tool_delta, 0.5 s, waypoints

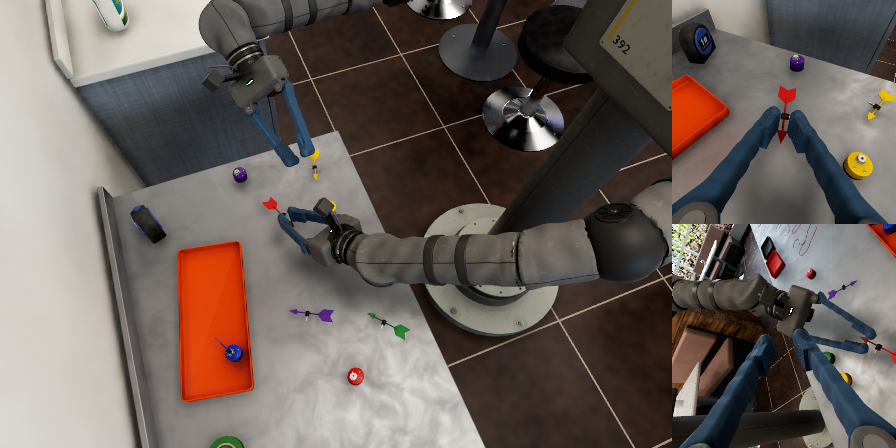R -58 655 451, 49 44 -76, -74 66 -9, 22. L -84 818 405, -67 49 55, 69 17 70, 10. Camera 884, 1 90 43, 100 -1 0

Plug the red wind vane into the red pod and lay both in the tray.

R501499512 L490481398484516550497
